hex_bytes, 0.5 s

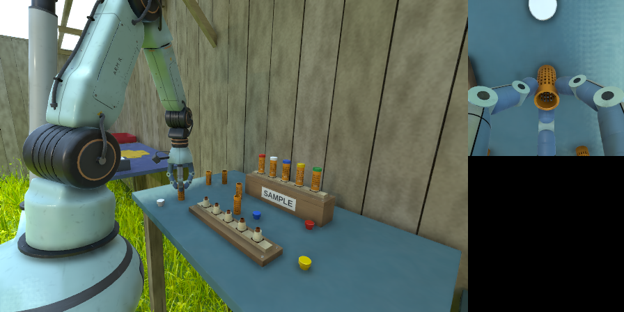R -190 291 753, 0 100 0, -19 0 98, 20, tips 0 -18 147, 17 10 147, -15 9 148. Base. Camera 346, 1 22 97, 100 -2 0

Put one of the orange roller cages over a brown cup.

7EF7EC7C7800800800F9C8008B17AD72978277E8CE783778800800800
